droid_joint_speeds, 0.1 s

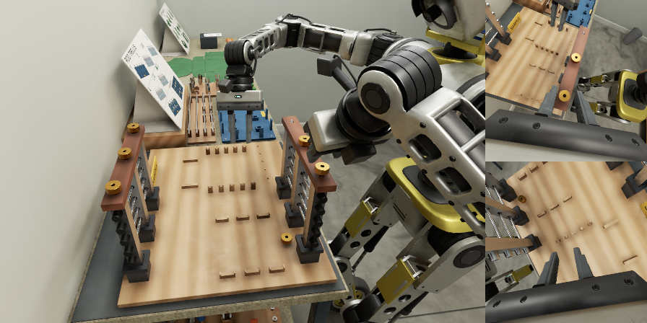R joints 96 45 -93 101 -75 72 -19, 459 -116 1004, 3 36 -93, 96 -27 -7, 30. L joints 71 64 -40 120 -62 89 -21, 351 170 1134, 4 -61 -79, -99 -12 5, 34. Torso joints 419. Base. Camera 538 584 1419, -10 -82 -57, -99 12 -1

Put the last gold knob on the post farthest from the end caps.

[-0.32, -0.52, 0.06, -0.61, 0.20, -0.11, -0.83, 0.73, 0.29, -0.16, -0.25, 0.11, -0.31, 0.23, 0.84, 0.69, 0.034, 0.000, 0.000, 0.00]
